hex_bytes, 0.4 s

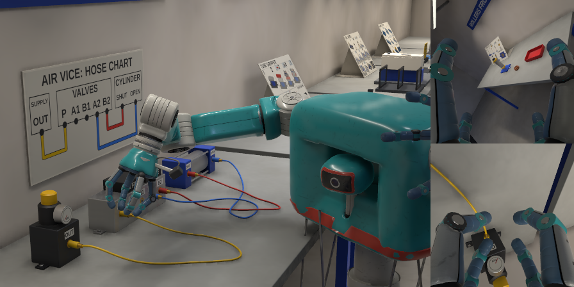R -193 470 1324, -34 90 -28, -87 -42 -26, 40, tips 0 -27 123, 27 0 123, 0 26 123, -27 0 123. L 291 238 934, -96 7 -27, -27 4 96, 126, tips 0 73 123, 73 0 123, 0 -73 123, -73 0 123. Base. Camera 623, 0 24 97, 100 0 0

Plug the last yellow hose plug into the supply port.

90179474780D8547F6AE2800800800800800800800800800800800800800800800800800800000800800800800800800800800800800800800800800800
